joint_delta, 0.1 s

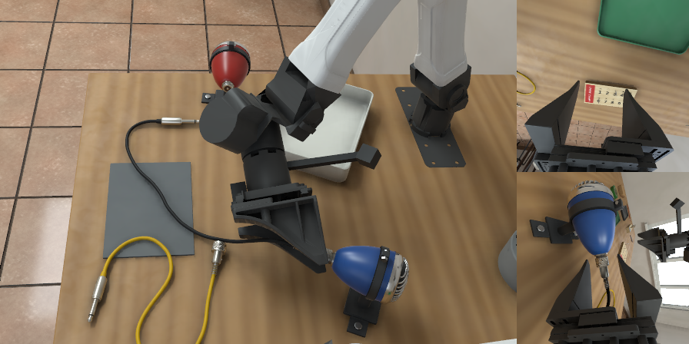R joints 26 23 124 -10 27 59, 321 13 75, -10 94 -33, 18 35 92, 48. L joints 0 26 75 80 89 1, 398 294 112, -2 -2 -100, -2 100 -2, 75. Camera 493 394 663, -14 -66 -74, -99 11 9

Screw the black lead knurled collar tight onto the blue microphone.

R494513554302464573500
